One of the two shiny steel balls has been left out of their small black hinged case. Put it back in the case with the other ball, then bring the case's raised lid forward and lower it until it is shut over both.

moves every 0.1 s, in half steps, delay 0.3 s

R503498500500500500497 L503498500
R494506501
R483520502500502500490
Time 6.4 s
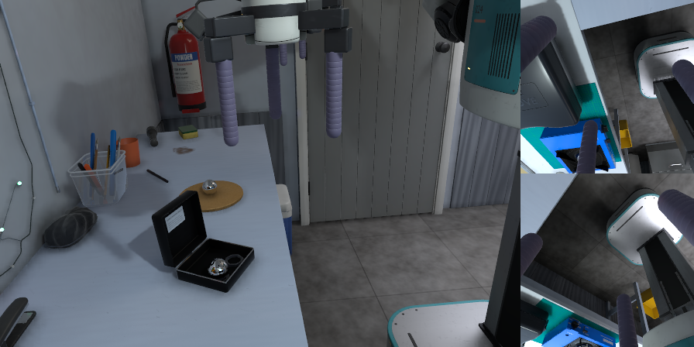C523 R523531484500600500495500600116e580445561 L502536363500600500495500600116e585435401

R465538503500504500500
R448554505500506500492
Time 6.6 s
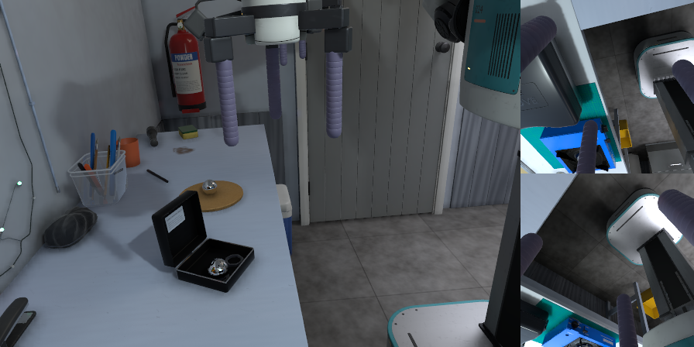C523 R523532484500600500495500600113e580445561 L502536363500600500495500600116e585435401

R437566507500508500500
R432570506499510502492
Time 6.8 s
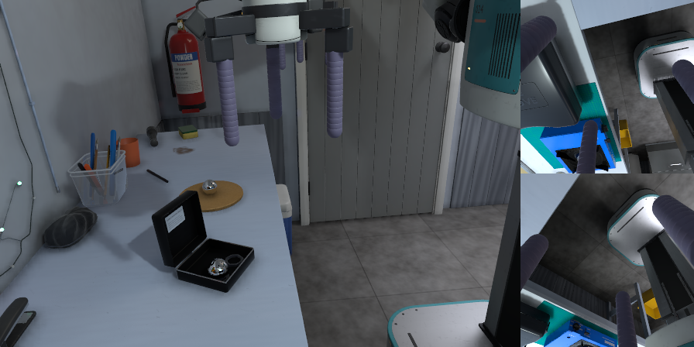C523 R520535484500600500496500600106e579446561 L502536363500600500495500600116e585435401

R432572506500510503500
R431574507500508503493e448540470
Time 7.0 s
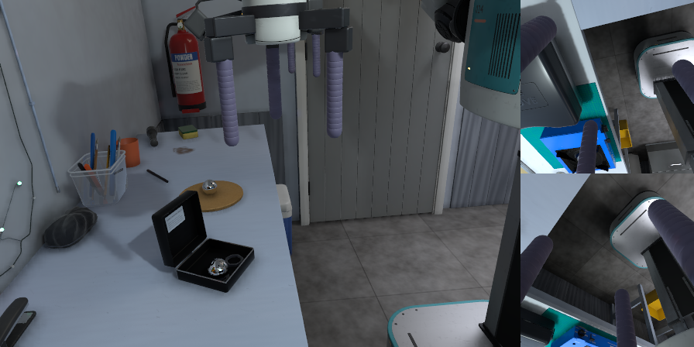C523 R513541485501600500499500600098e574449559 L502536363500600500495500600116e585435401

R430574506499508502500e448546470
R430572506499508502493e448552470
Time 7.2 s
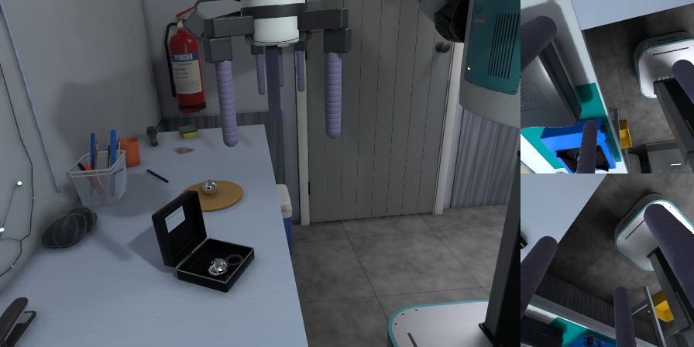C523 R505550485501600500503500600090e568453556 L501536363500600500495500600116e585435401

R428572508500508503500
R428574508500510503500
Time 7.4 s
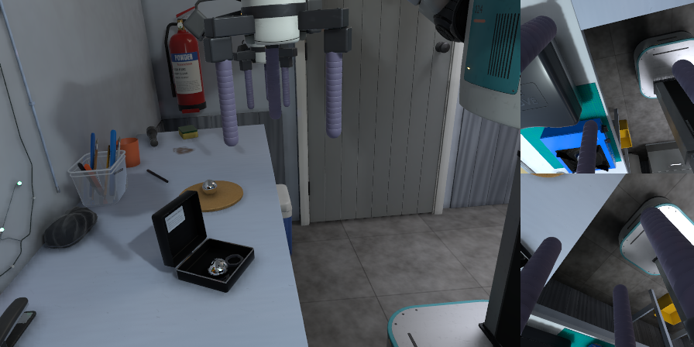C523 R497558486501600500506500600083e562457553 L502536363500600500495500600116e585435401

R430574506499510504500
R430572506498508503500
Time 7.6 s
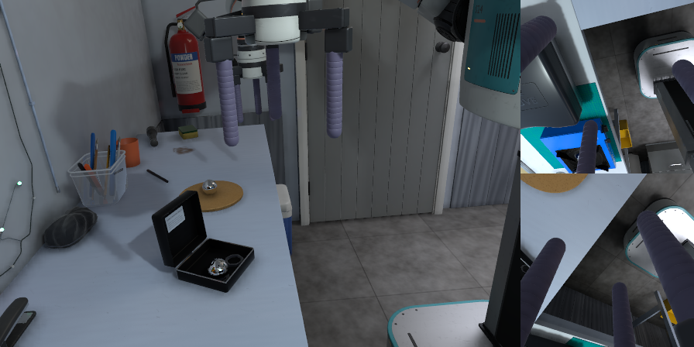C523 R489566487501600500509500600076e557463550 L502536363500600500495500600116e585435401

R430572506499508502500
R430572506500508503500
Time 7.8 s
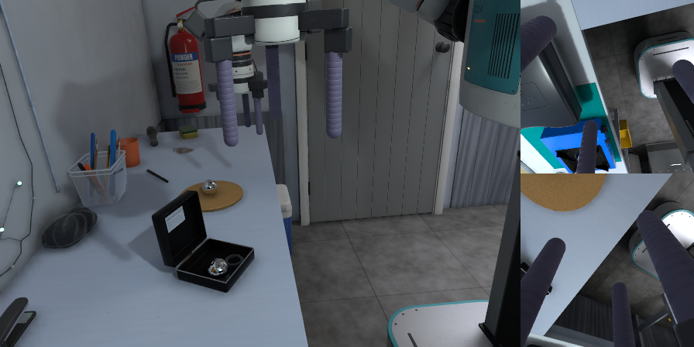C523 R481575488501600501513499599076e551469546 L502536363500600500495500600116e585435401

R432568506500508503500
R438562505500508503500
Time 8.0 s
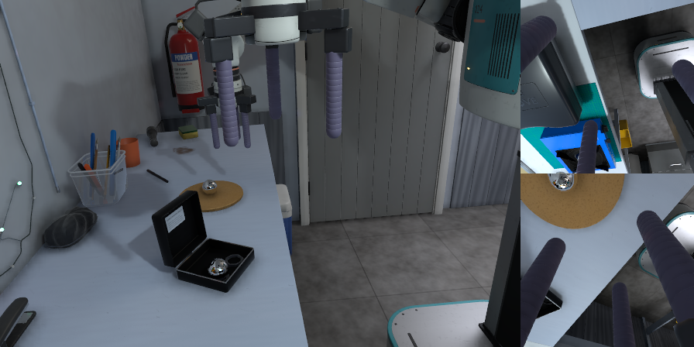C523 R473583488501600500516500599076e546477543 L502536363500600500495500600116e585435401

R452550503499506504500
R468532503499504504500
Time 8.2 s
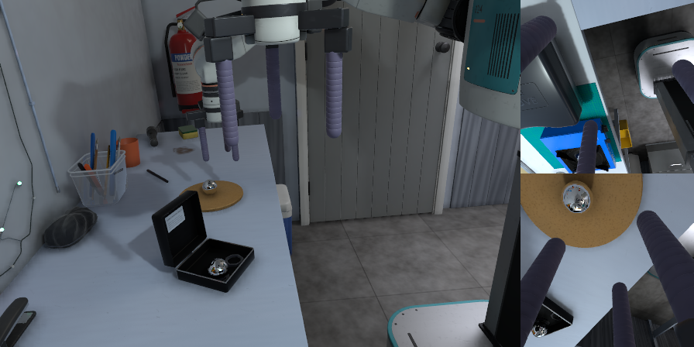C523 R465591489501600500519499598076e542485538 L502536363500600500495500600116e585435401

R482516504
hold
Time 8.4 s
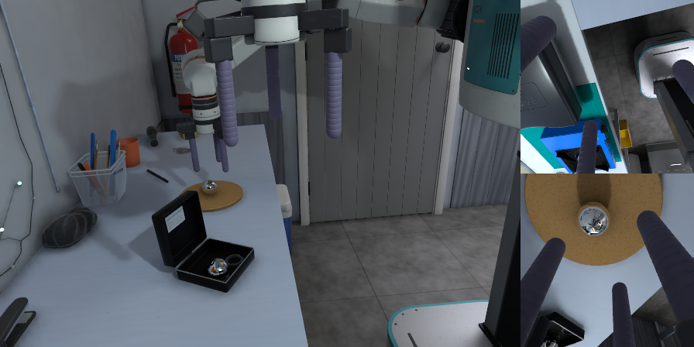C523 R459598489501600500522499598076e539494533 L501536363500600500495500600116e585435401

hold
hold
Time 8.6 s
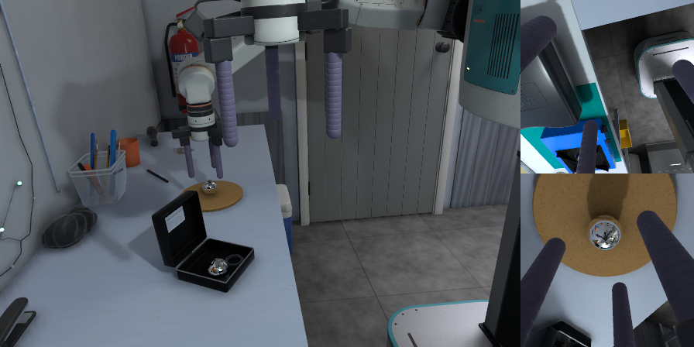C523 R455602490501600500523500597076e538499531 L502536363500600500495500600116e585435401

hold
hold
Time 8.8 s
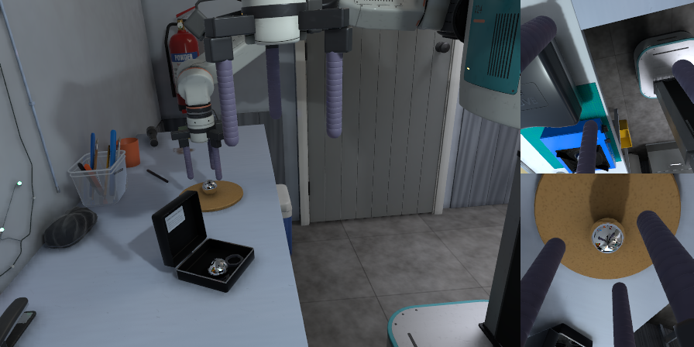C523 R455602490500600500523500597076e537500530 L502536363500600500495500600116e585435401

hold
R504494501
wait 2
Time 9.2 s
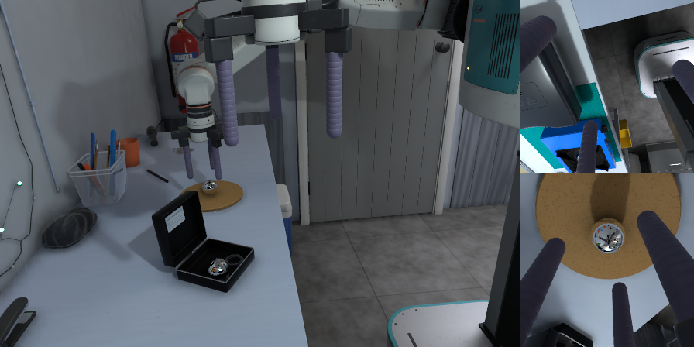C523 R455602490500600500523500597076e537500530 L502536363500600500495500600116e585435401

hold
R503510502500500500495
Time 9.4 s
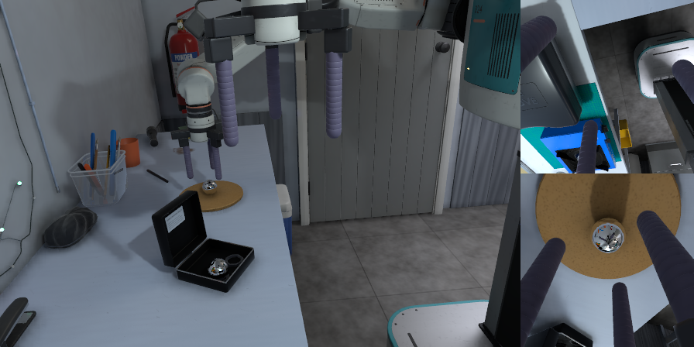C523 R455602490500600500523500597076e537500530 L502536363500600500495500600116e585435401

R503522502500500500489
R504530501
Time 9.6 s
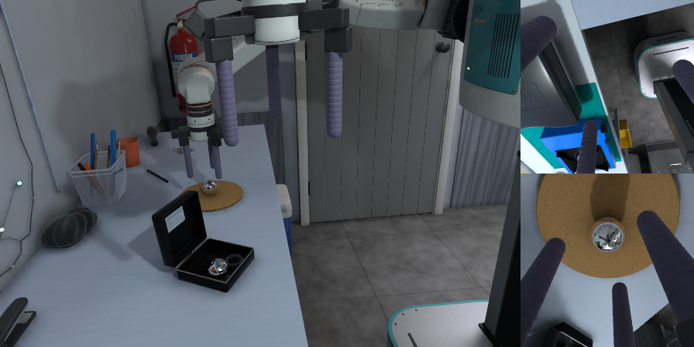C523 R455601490500600500523500597076e538499531 L502536363500600500495500600116e585435401

R504532501500502500497
R503528502e496524482
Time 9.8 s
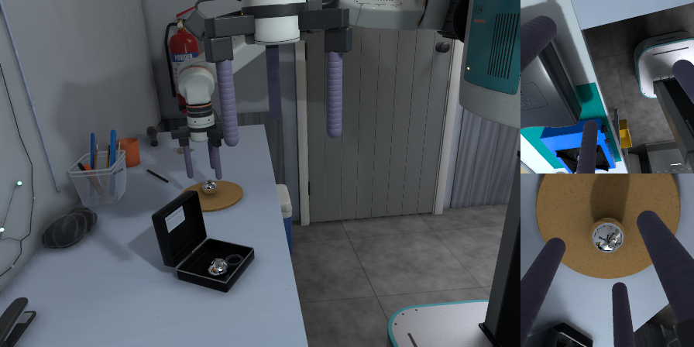C523 R455602490500600500523500597074e537500531 L502536363500600500495500600116e585435401

R502518501500500500500
R503508500
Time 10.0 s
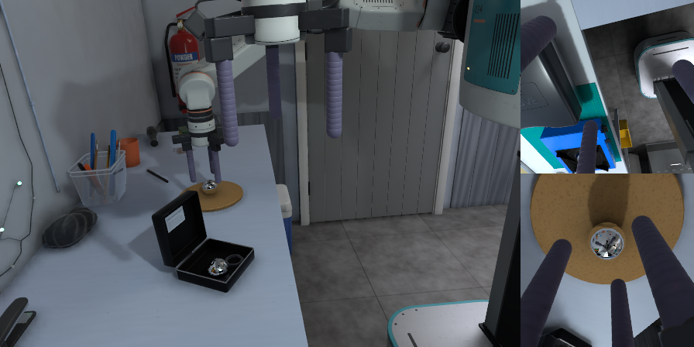C523 R455606490500600500523500597065e537502530 L502536363500600500495500600116e585435401

hold
hold
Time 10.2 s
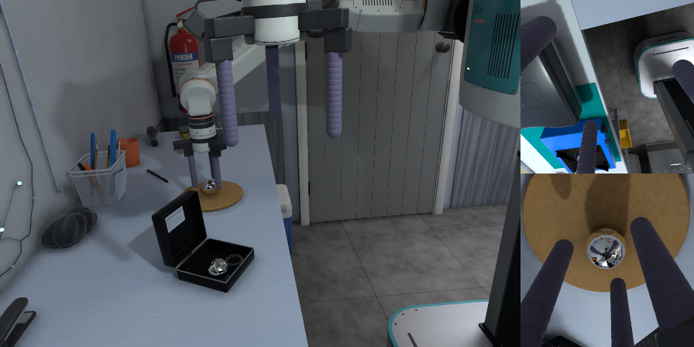C523 R455610490500600500524500597062e537504529 L502536363500600500495500600116e585435401

R504498501500500500466
hold
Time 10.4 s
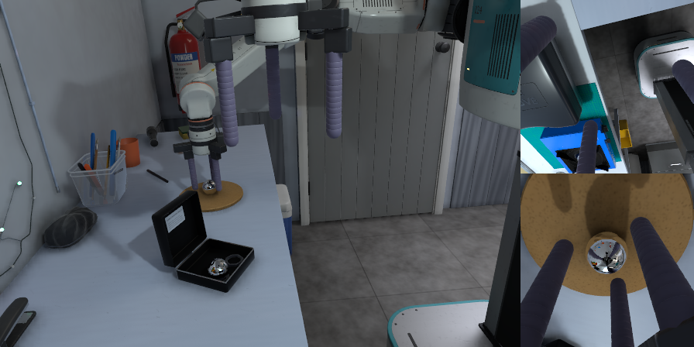C523 R455611490500600500523500597062e537505528 L502536363500600500495500600116e585435401

hold
R502496501
hold
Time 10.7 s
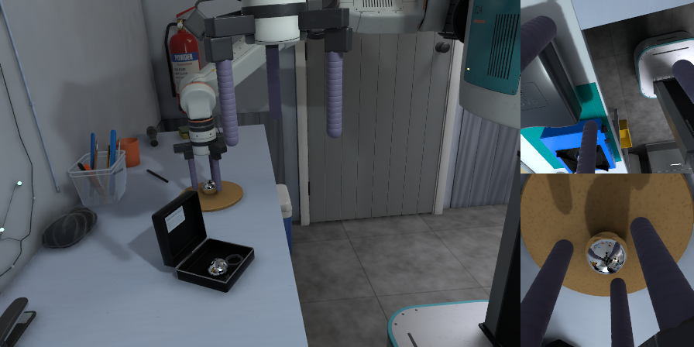C523 R455611490500600500523500597062e537505528 L502536363500600500495500600116e585435401

hold
hold
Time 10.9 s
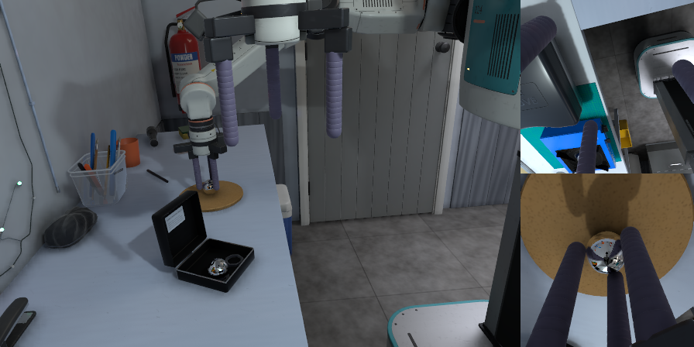C523 R455611490501600500523500597039e537505528 L502536363500600500495500600116e585435401

hold
hold
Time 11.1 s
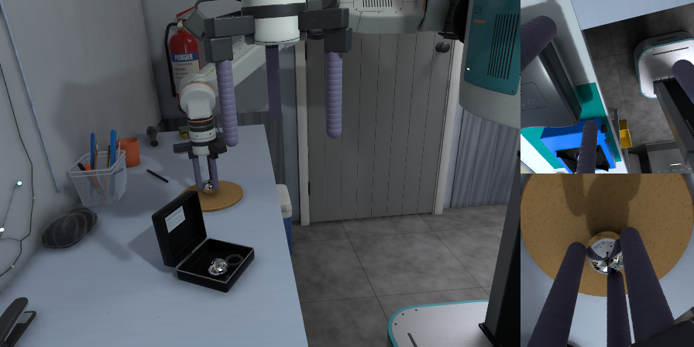C523 R455611490501600500523500597038e537505528 L502536363500600500495500600116e585435401

R507484490
R514470475
R523462454499500502500
R531460433
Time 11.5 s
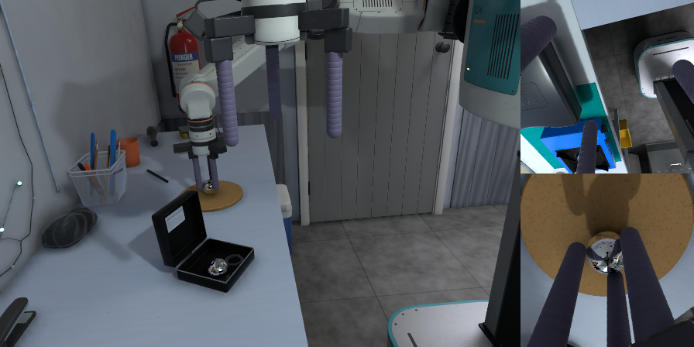C523 R455611490501600500523500597038e537505528 L502536363500600500495500600116e585435401

R537464420
R538472411
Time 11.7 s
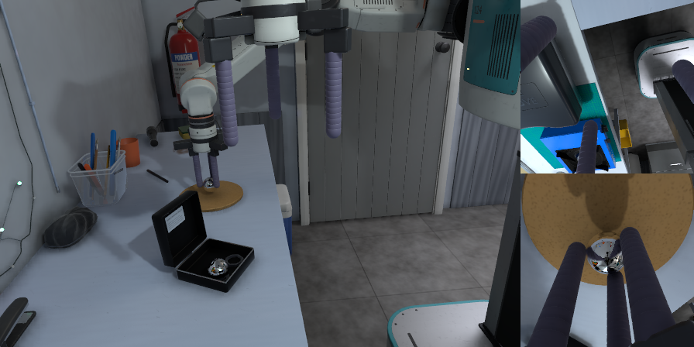C523 R457607486500600500524500597038e537503528 L502536363500600500495500600116e585435401

R539480407
R539482407
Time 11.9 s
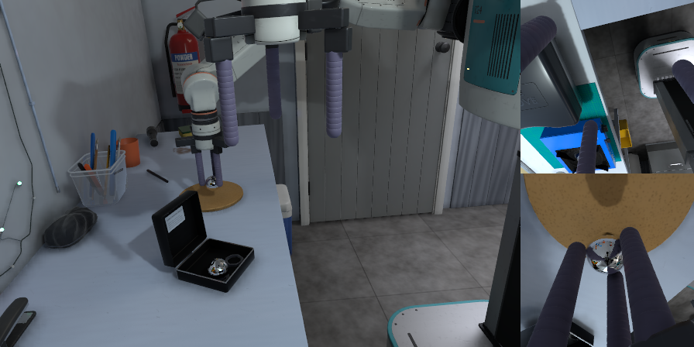C523 R460603478500600500524501597038e537499526 L502536363500600500495500600116e585435401

R538486405499500502500e504496440
R536488404
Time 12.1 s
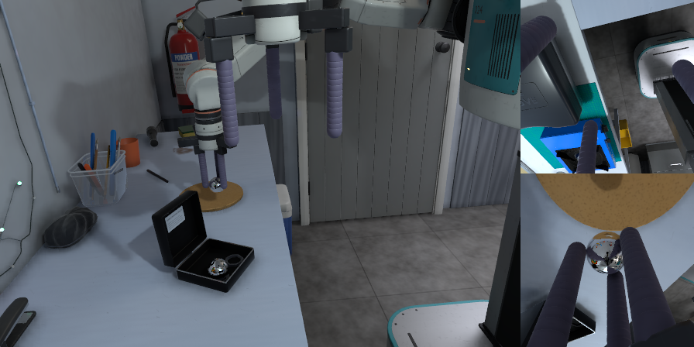C523 R464601468500600500523500597038e538496522 L502536363500600500495500600116e585435401

R533490404
R529496404
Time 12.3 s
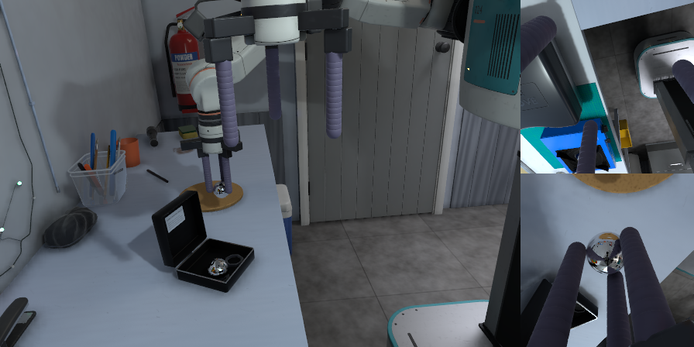C523 R468599457500600500524500597038e538495517 L502536363500600500495500600116e585435401

R525498403499498502500
R522500403
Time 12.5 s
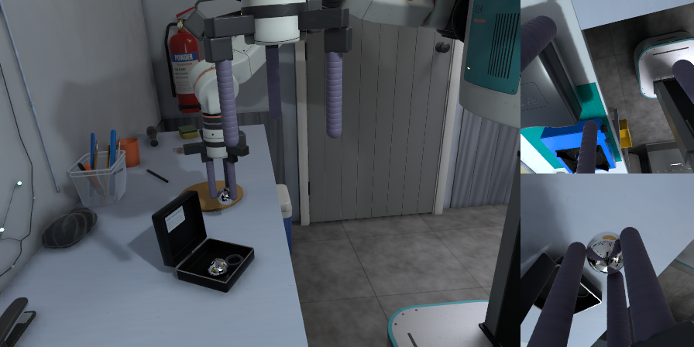C523 R472598446499600500524500597038e539494510 L502536363500600500495500600116e585435401

R514502410
R508504421
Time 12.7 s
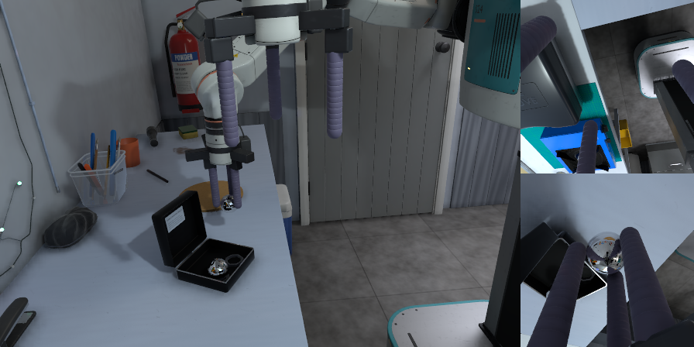C523 R475598435499600500523500597038e539496503 L502536362500600500495500600116e585435401

R504502442
R502500464498500503500
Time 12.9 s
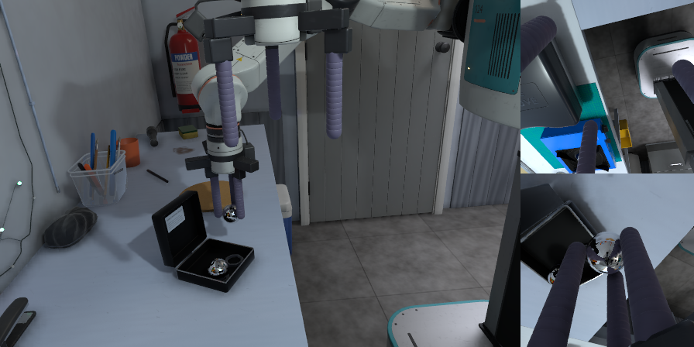C523 R477598424499600500523500597038e541499494 L502536362500600500495500600116e585435401

R501498486
hold
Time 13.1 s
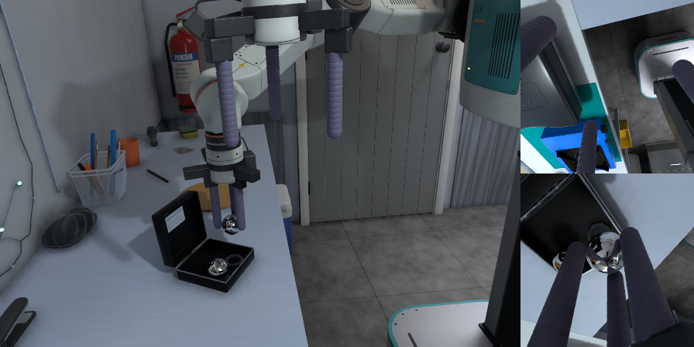C523 R477599416499600500523501597038e544505485 L502536362500600500495500600116e585435401

hold
hold
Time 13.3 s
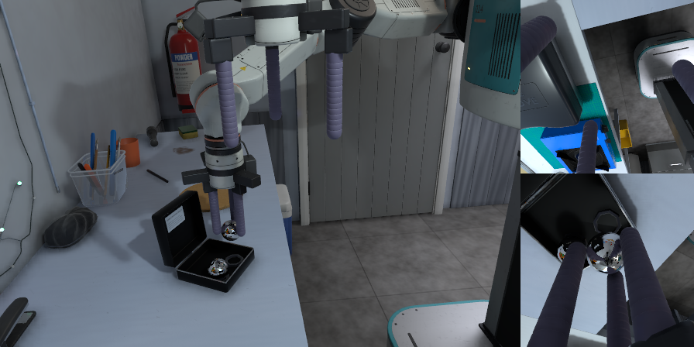C523 R477600412498600499523501597038e545508481 L502536362500600500495500600116e585435401

hold
hold
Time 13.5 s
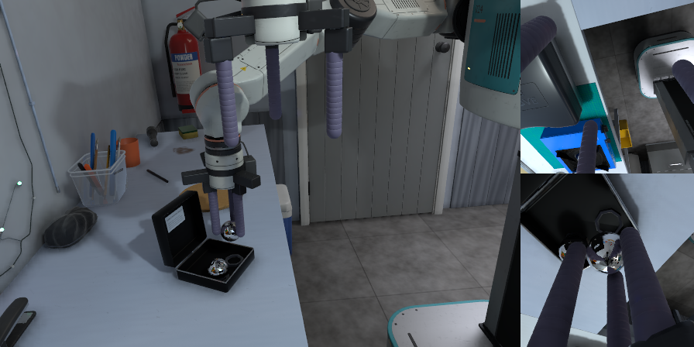C523 R477600412498600499523502597038e545509480 L502536363500600500495500600116e585435401

hold
R504498505
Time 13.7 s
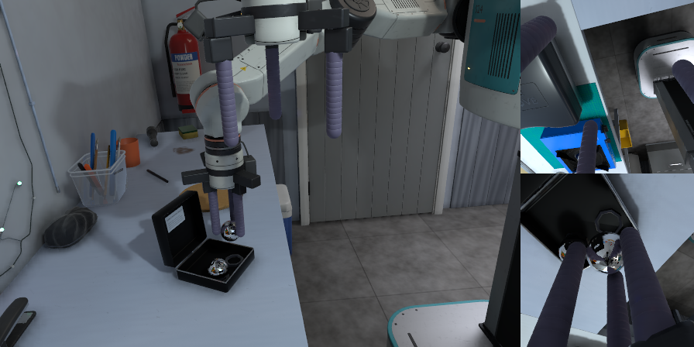C523 R477600412498600499523502597038e545509480 L502536363500600500495500600116e585435401

hold
hold
R505496504
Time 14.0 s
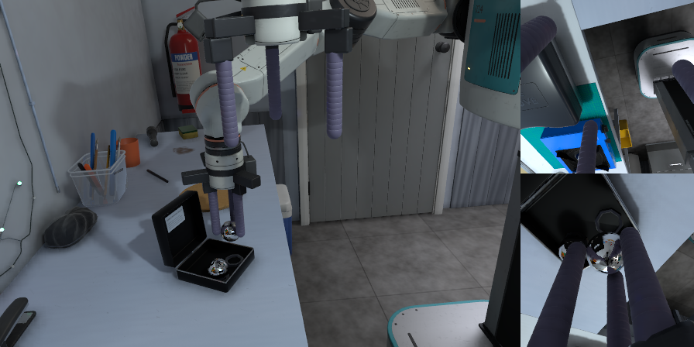C523 R477600412498600499523502597038e545509480 L502536362500600500495500600116e585435401

hold
R505506504
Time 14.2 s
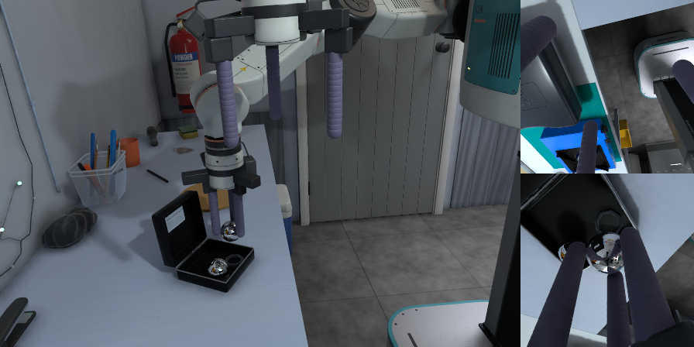C523 R477600412498600499523502597038e545509481 L502536363500600500495500600116e585435401

R502524504
R502538504
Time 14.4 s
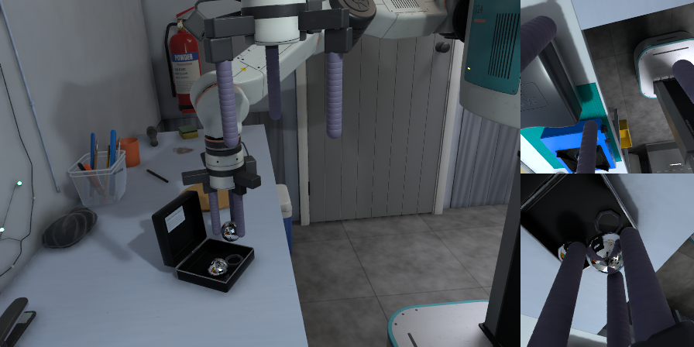C523 R477600412498600499523502597038e545508481 L502536362500600500495500600116e585435401

R502544504500502500500
R503538502
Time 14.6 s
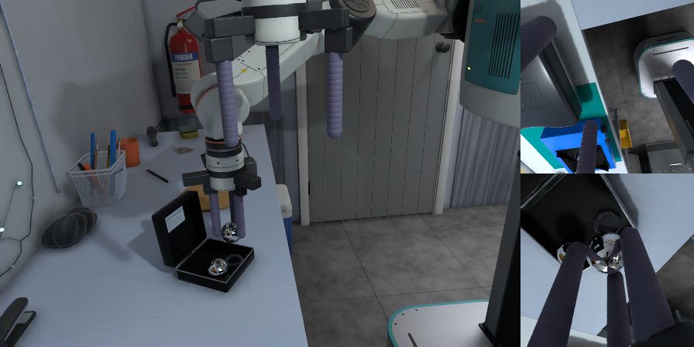C523 R477601412498600499523502597038e545509481 L502536362500600500495500600116e585435401

R505528504500500500500
R504514505500500500510
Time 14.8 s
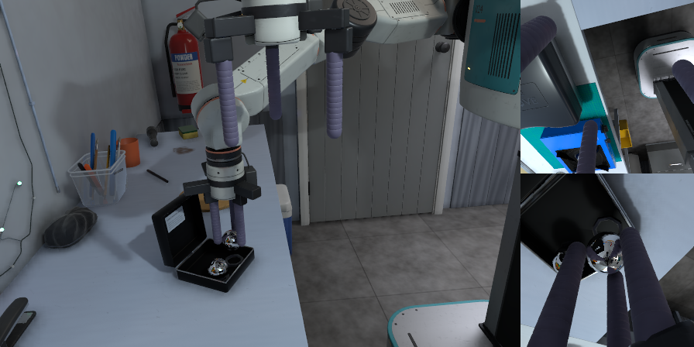C523 R477606413498600499523501597038e546513480 L502536362500600500495500600116e585435401

R505504504500500500504
hold
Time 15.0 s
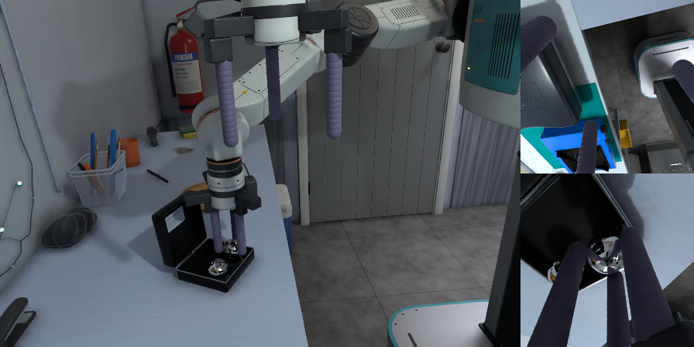C523 R476611412499600499524501597038e547517478 L502536362500600500495500600116e585435401

hold
hold
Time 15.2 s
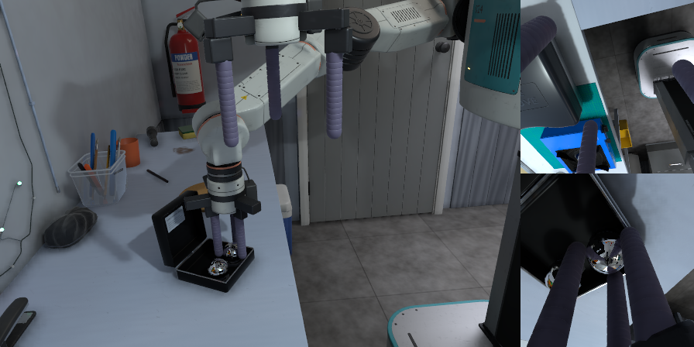C523 R476612413499600499524501597045e547519477 L502536362500600500495500600116e585435401

hold
hold
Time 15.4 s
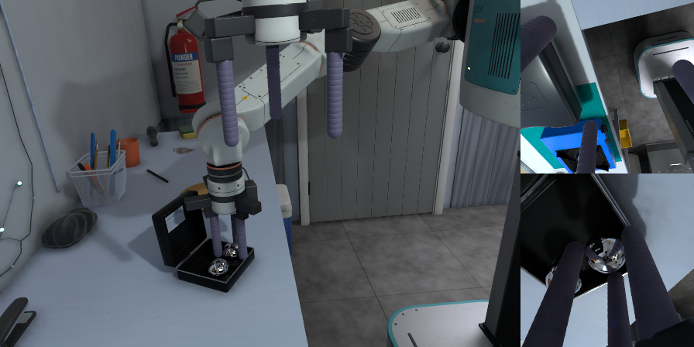C523 R477612412499600499523501597042e547520477 L502536363500600500495500600116e585435401

hold
hold
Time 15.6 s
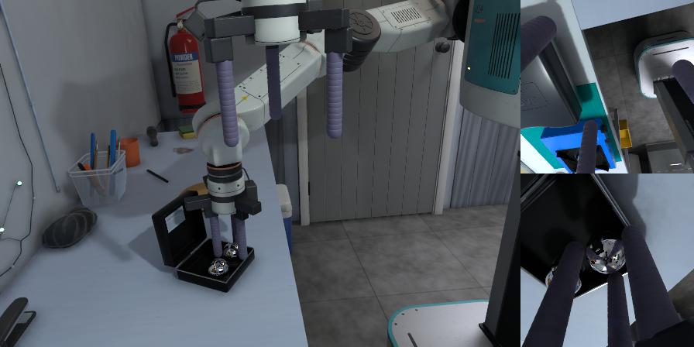C523 R476612412499600499523501597042e547520477 L502536362500600500495500600116e585435401

R505496506
hold
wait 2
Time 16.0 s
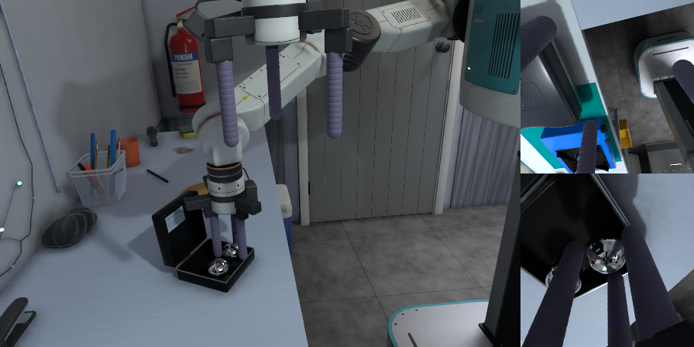C523 R477612413499600499523501597043e547520477 L502536362500600500495500600116e585435401

R505478504
R502458504500498503510
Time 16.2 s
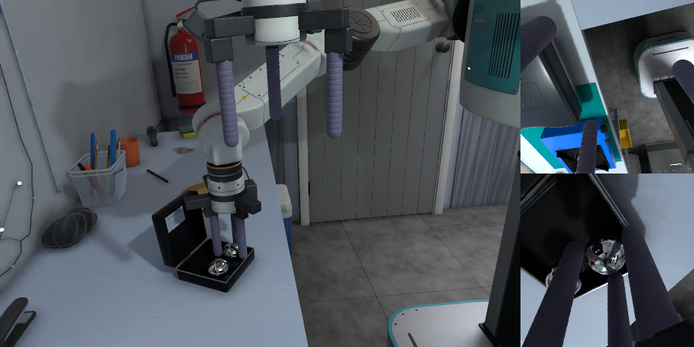C523 R476612413499600499524501597043e547519477 L502536362500600500495500600116e585435401

R496444505501494508500e495450509 Le492506497
R494438501501488516524
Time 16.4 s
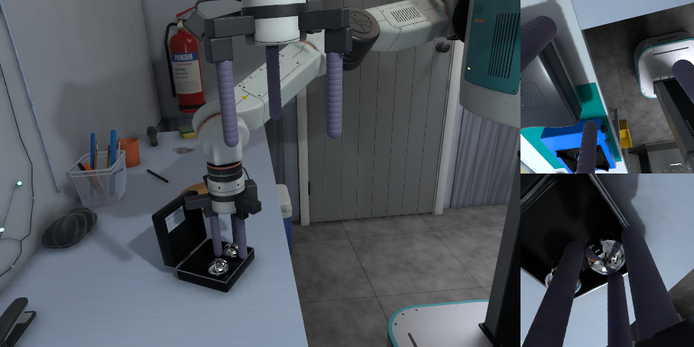C523 R477612413499600499523501597043e547519477 L502536362500600500495500600116e585435401

R491434498503484522500
R491436495503480525515
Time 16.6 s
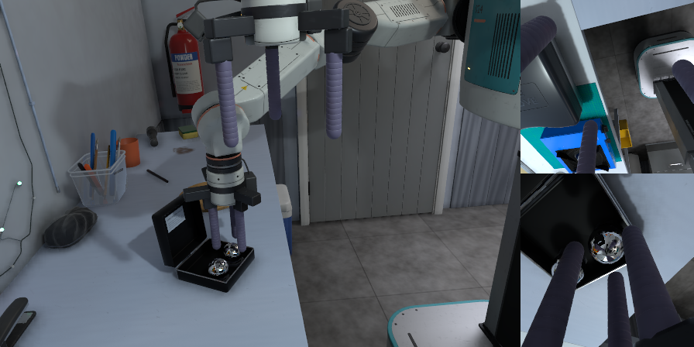C523 R476607413497600499522501598049e546515479 L502536362500600500495500600116e585435401

R486436495504478528500
R482440497504480528509
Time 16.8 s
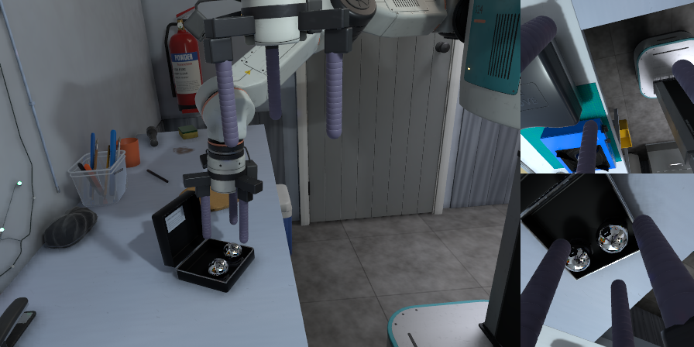C523 R475600412490599500517502599067e545507481 L502536363500600500495500600116e585435401

R468450503503482525500
R448462508503484520500
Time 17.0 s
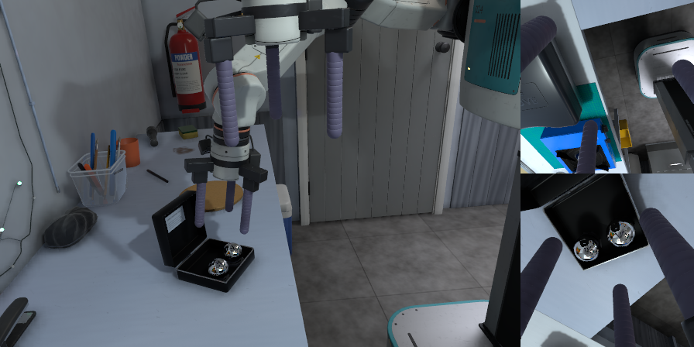C523 R473593412480598500509502600082e545498483 L502536362500600500495500600116e585435401

R433484514502488514500
R431510517501492511500
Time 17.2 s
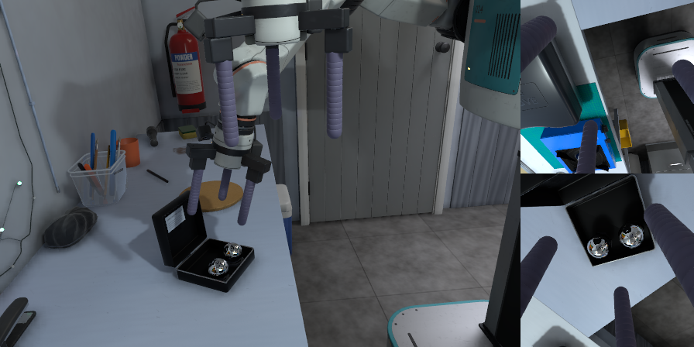C523 R471587411469595500501501600090e547491484 L502536362500600500495500600116e585435401

R448534515
R470548512499498504500
